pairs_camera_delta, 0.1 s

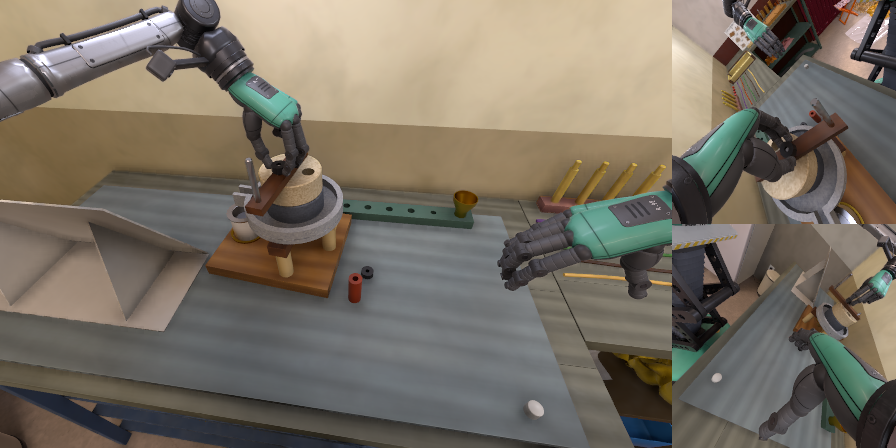R 294 81 379, 1 73 68, -99 -8 10, 96, tips 15 -27 114, 21 120 115, 4 120 116, -13 121 113, -28 117 92. L -97 -102 511, 1 72 69, -95 -21 24, 21, tips 15 -28 124, 24 -64 126, 6 -63 126, -10 -43 56, -22 -42 51. Base. Head 8 38. Camera 538, -1 -73 -68

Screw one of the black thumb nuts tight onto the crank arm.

R: position x=-1 y=+0 z=+0 thumb thumb_x=+0 thumb_y=-1 thumb_z=-1 index index_x=+0 index_y=+0 index_z=+0 middle middle_x=+0 middle_y=+0 middle_z=+0 ring ring_x=+0 ring_y=+0 ring_z=+0 little little_x=+0 little_y=+1 little_z=+0 | L: position x=-1 y=+0 z=+0 rotation rx=-0.5 ry=+1.8 rz=+1.7 grip=+3 thumb thumb_x=+0 thumb_y=+2 thumb_z=+0 index index_x=+0 index_y=-1 index_z=+0 middle middle_x=+0 middle_y=-2 middle_z=+0 ring ring_x=+0 ring_y=+1 ring_z=+0 little little_x=+0 little_y=+0 little_z=+1 | base forward=+0 left=+0 turn_left=+0.0 | head pan=-0.1 tilt=-0.1
